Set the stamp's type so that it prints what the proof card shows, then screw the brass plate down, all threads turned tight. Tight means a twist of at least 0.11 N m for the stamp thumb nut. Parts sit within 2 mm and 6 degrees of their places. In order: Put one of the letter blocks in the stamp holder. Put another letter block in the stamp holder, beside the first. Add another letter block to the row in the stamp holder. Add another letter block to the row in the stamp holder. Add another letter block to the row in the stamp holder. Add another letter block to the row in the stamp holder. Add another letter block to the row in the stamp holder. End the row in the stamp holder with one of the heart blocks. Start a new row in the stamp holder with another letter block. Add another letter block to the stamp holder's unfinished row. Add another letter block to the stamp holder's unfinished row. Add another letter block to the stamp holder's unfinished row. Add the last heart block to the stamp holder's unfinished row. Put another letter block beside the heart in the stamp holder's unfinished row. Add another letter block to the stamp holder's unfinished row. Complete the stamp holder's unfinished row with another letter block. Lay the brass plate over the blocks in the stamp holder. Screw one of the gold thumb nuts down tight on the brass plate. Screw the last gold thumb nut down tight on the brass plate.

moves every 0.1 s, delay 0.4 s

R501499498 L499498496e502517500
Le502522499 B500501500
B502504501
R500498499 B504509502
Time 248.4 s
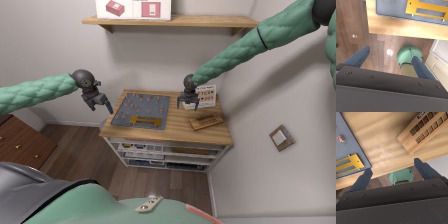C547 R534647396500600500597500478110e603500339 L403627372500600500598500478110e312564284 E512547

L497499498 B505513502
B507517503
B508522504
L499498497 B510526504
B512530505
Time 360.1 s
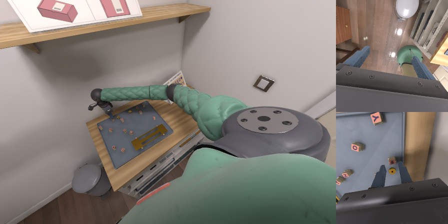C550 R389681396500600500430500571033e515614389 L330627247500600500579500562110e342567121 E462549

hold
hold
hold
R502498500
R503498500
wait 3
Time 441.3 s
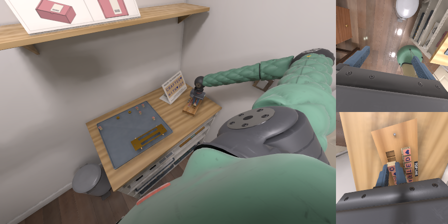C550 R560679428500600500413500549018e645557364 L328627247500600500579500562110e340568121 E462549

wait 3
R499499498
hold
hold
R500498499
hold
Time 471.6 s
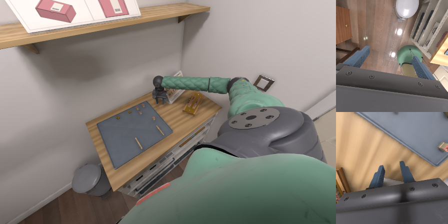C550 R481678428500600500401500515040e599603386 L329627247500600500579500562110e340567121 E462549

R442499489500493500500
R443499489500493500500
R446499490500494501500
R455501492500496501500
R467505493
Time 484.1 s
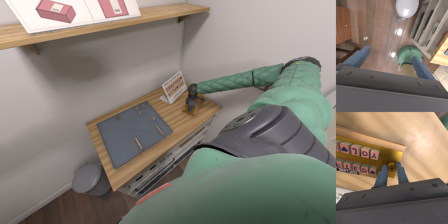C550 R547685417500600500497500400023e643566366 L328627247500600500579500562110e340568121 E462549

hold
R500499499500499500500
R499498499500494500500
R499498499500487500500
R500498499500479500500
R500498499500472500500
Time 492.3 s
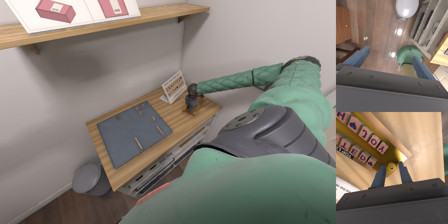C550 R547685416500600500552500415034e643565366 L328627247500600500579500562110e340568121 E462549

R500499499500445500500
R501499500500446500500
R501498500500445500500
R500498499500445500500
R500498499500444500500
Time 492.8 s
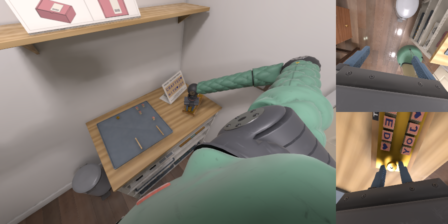C550 R547685416500600500600500502034e643565366 L328627247500600500579500562110e340568121 E462549

R500499499500445500500
R500499499500446500500
R501499499500444500500
R501499499500446500500
R501498499500446500500
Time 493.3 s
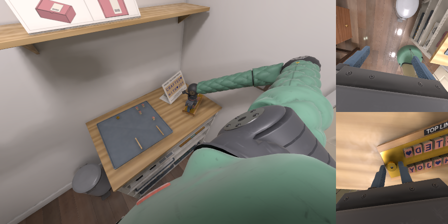C550 R547685417500600500549500587034e643565366 L328627247500600500579500562110e340568121 E462549

R500498499500445500500
R500498499500445500500e497501503
R500499499500445500500
R500498500500445501500
R501500499500444501500
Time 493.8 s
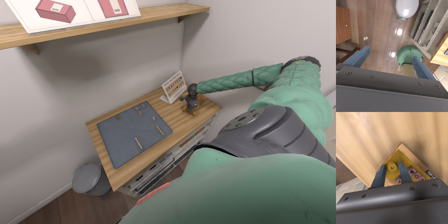C550 R547685416500600500449500586034e643565366 L328627247500600500579500562110e340568121 E462549

R501499499501446500500
R500498499501448500500
R500498499500458500500
R500499499500472500484
R500499499500486500500
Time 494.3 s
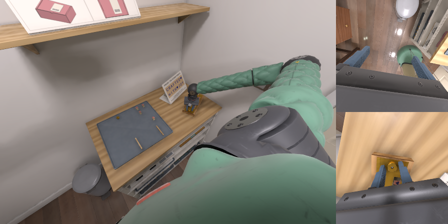C550 R547685417500600500400500501034e643565366 L328627247500600500579500562110e340568121 E462549

hold
hold
hold
hold
R501498499500505500493
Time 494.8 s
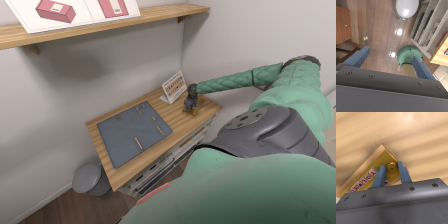C550 R547685416500600500415500448024e642565366 L328627247500600500579500562110e340568121 E462549

R501498499500515500500
R501498499500528500504
R501498499500541500500
R501499499500550500500
R501499499500554500500
R501499499500555500500
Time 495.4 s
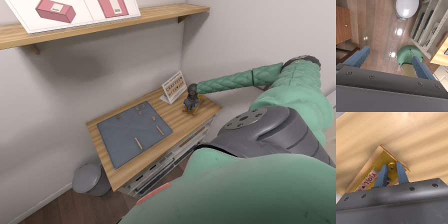C550 R547685416500600500407500462024e643565366 L328627247500600500579500562110e340568121 E462549

R501499499500555500500
R501499499500555500500
R501499499500554500500
R501499499500555500500
R501499499500555500500
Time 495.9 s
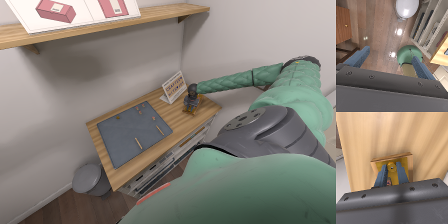C550 R547685416500600500416500555024e643565366 L328627247500600500579500562110e340568121 E462549

R501499499500554500500e497501503
R501499499500555500500
R501499499500555500500
R501499499500554500500
R501499499500555500500
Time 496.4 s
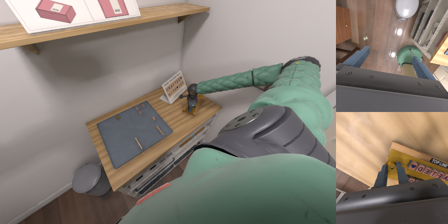C550 R547686416500600500503500600024e643565366 L328627247500600500579500562110e340568121 E462549

R501499499500555500500
R501499499499555500500
R501499499499555500500
R501499499500555500500
R501499499500554500500
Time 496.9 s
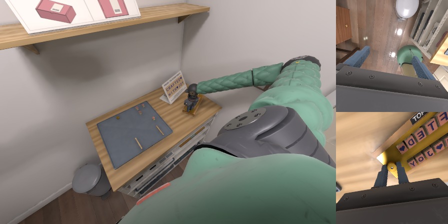C550 R547686417500600500588500548024e643565366 L328627247500600500579500562110e340568121 E462549

R501499499500554500500
R501499499500555500500
R501499499500555500500
R500499499500555500500
R500499499500549499500
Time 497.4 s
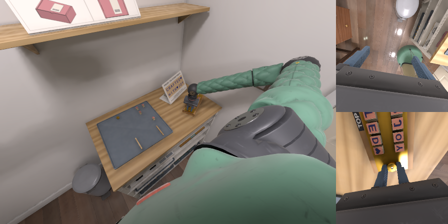C550 R547686417500600500586500449024e643565366 L328627247500600500579500562110e340568121 E462549

R500499499500539500500
R500499499500526500500
R501499499500513500500
hold
hold
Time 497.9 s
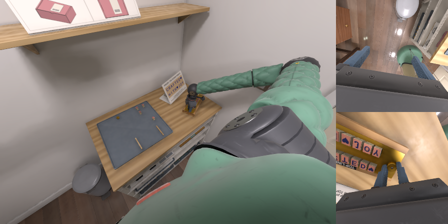C550 R547686417500600500507500400024e643566366 L328627247500600500579500562110e340568121 E462549

R500499499500500500510
R500499499500500500509
hold
hold
hold
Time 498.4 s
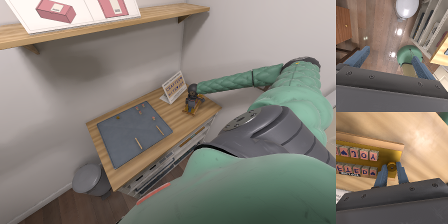C550 R547686417500600500489500401024e643566366 L328627247500600500579500562110e340568121 E462549

R501498499500495500500
R501498499500488500500
R500498499500480500500
R500498499500474500500
R500499499500463500500
R501499499500452500500
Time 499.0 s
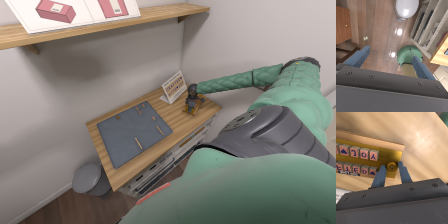C550 R547686416500600500495500400033e643566366 L328627247500600500579500562110e340568121 E462549

R501499499500447500500
R500498500500445500500
R500498499500445500500
R500498499500445500500e497501503
R501499499500445500500
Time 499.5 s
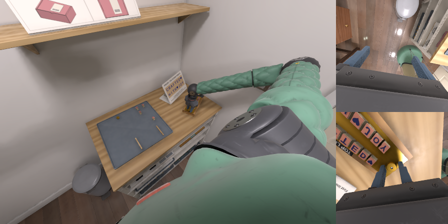C550 R547686416500600500559500419033e643566366 L328627247500600500579500562110e340568121 E462549

R500498500500445500500
R501499499500444500500
R500499499500446500500
R500499499500445500500
R500498499500444500500
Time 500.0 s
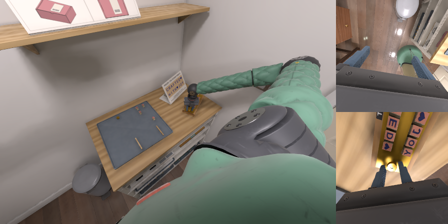C550 R547686416500600500599500511033e643565366 L328627247500600500579500562110e340568121 E462549

R501498500500445500500
R501499499500445500500
R500499499500446500500
R500498499500444500500
R500498499500444500500
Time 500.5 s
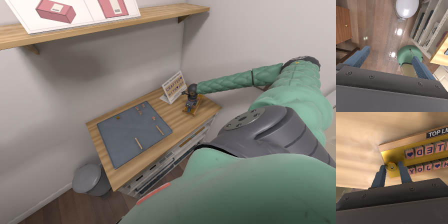C550 R547686416500600500541500591033e643565366 L328627247500600500579500562110e340568121 E462549

R501499499500445500500
R500499499500445500500
R500498499500445500500
R500498499500444500500
R501499500500446500500
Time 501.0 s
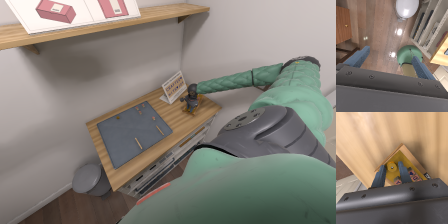C550 R547686416500600500442500581033e643565366 L328627247500600500579500562110e340568121 E462549

R501499499500445501500
R500499499500452501500
R500498499500463500485
R500498499500478500500
R501498499500492500500
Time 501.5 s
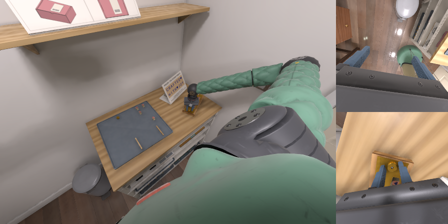C550 R547686417500600500400500492033e643566366 L328627247500600500579500562110e340568121 E462549

R501499499
hold
R501499499500508500493
R501499499500520500500
R501499499500534500500e497501503
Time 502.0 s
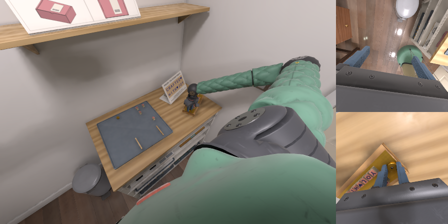C550 R547686416500600500415500448024e643565366 L328627247500600500579500562110e340568121 E462549

R501499499500547500500
R501499499500553500500
R501499499500554500500
R501499499500555500500
R501499499500554499500
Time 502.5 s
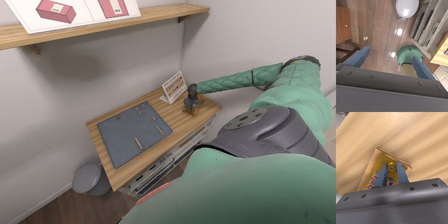C550 R547686416500600500401500484024e643565366 L328627247500600500579500562110e340568121 E462549

R501499499500555499500
R501499499500555500500
R501499499500554500500
R501499499500555500500
R501499499500555500500
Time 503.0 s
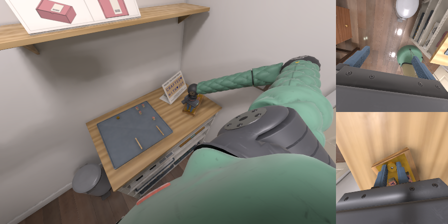C550 R547686416500600500435500576024e643565366 L328627247500600500579500562110e340568121 E462549

R501499499500555500500
R501499499500554500500
R501499499500555500500
R501499499500556500500
R501499499500555500500
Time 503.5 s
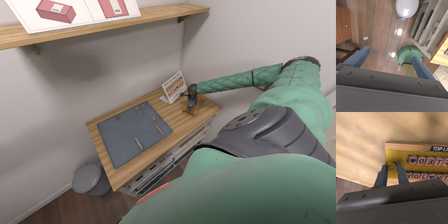C550 R547686416500600500532500595024e643565366 L328627247500600500579500562110e340568121 E462549

R501499499500555500500
R501499499500555500500
R501499499500554500500e497502503
R501499499500555500500
R501499499500555500500
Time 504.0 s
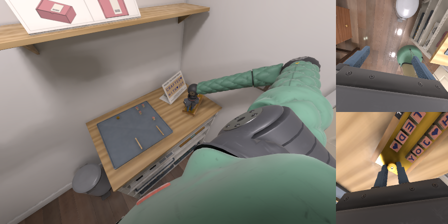C550 R547686417500600500598500521024e643566366 L328627247500600500579500562110e340568121 E462549

R501499499500555500500
R501499499500555500500
R501499499500554500500
R501499499500546500500
R500499499500535500500
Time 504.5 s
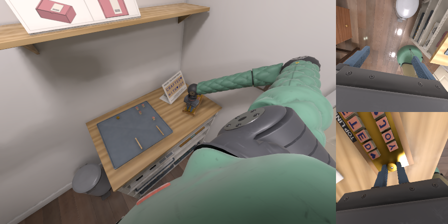C550 R547686417500600500568500427024e643565366 L328627247500600500579500562110e340567121 E462549

R500499499500521500500
hold
hold
R501499499500500500510
R501499499500500500509
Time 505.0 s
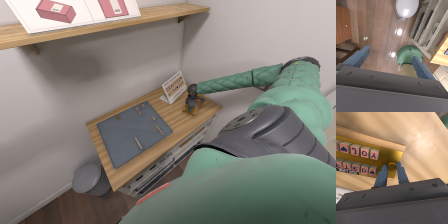C550 R547686417500600500492500400024e643566366 L328627247500600500579500562110e340567121 E462549

hold
hold
hold
R500499499500495500500
R500499499500488500500
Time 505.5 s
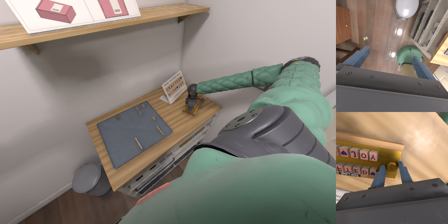C550 R547686417500600500489500401033e643566366 L328627247500600500579500562110e340568121 E462549

R500498499500481500500
R500498499500475500500
R500499499500464500500
R501499499500453500500
R501498499500448500500
R500498499500445500500
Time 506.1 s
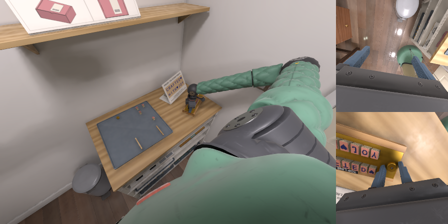C550 R547686416500600500506500400033e643566366 L328627247500600500579500562110e340568121 E462549

R500499500500445500500
R500499500500446500500
R501499499500446500500
R501499499500444500500
R500498499500444500500
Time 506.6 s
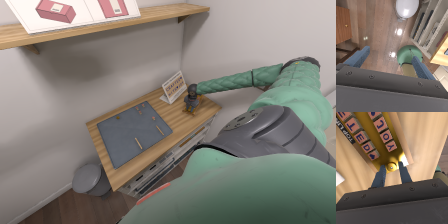C550 R547686416500600500580500440033e643566366 L328627247500600500579500562110e340568121 E462549

R500498499500445500500
R500499499500445500500
R501499499500444500500
R501498499500445500500e497501503
R500498499500446500500
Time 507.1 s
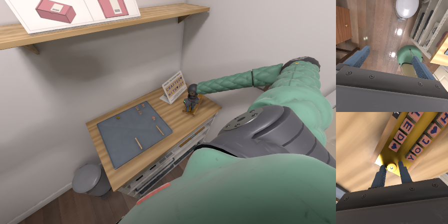C550 R547686417500600500592500538033e643566366 L328627247500600500579500562110e340568121 E462549

R499498500500446500500
R500499499500445500500
R501498499500444500500
R501498499500446500500
R500499499500444500500
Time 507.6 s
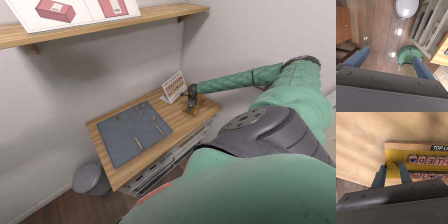C550 R547686417500600500513500599033e643565366 L328627247500600500579500562110e340567121 E462549

R500499500500445500500
R500498500500445500500
R500498499500445501500
R501499499500444501500
R501499499501451500500
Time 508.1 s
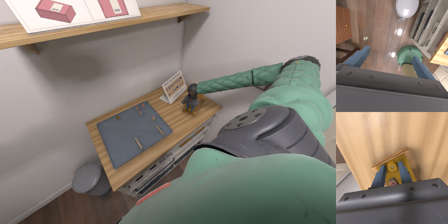C550 R547686416500600500421500562033e642565366 L328627247500600500579500562110e340567121 E462549

R500498499501463500485
R500498499500477500500
R501499499500491500500
R501499499500498500500
hold
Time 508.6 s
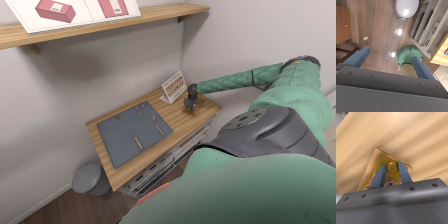C550 R547686417500600500406500467033e642565366 L328627247500600500579500562110e340567121 E462549

R501499499500507500493
R501499499500517500500
R501499499500530500500
R501499499500543500500
R501499499500549500500
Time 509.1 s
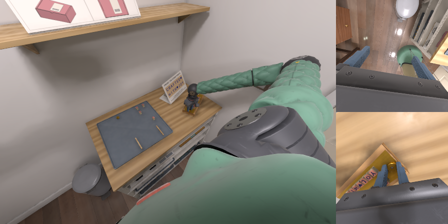C550 R547686416500600500415500448024e643565366 L328627247500600500579500562110e340567121 E462549

R501499499500551500500
R501499499500552500500e496503503
R501499499500551500500
R501499499500551500500
R501499499500551500500
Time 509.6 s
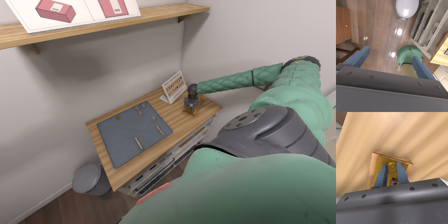C550 R547686416500600500400500508024e643565366 L328627247500600500579500562110e340567121 E462549

R501499499500552500500
R501499499500551500500
R501499499500552500500
R501499499500551500500
R501499499500552500500
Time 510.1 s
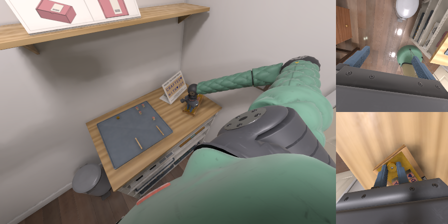C550 R547686416500600500450500587024e643565366 L328627247500600500579500562110e340567121 E462549

R501499499500552500500
R501499499500551500500
R501499499500551500500
R501499499500551500500
R501499499500552500500
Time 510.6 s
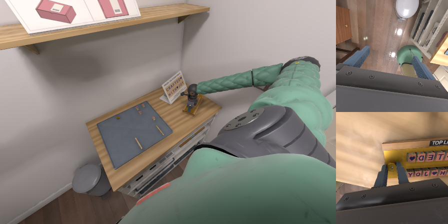C550 R547686417500600500544500590024e643566366 L328627247500600500579500562110e340567121 E462549

R501499499500552500500e497502503
R501499499500552500500
R501499499500546500500
R501499499500538500500
R501499499500532500500
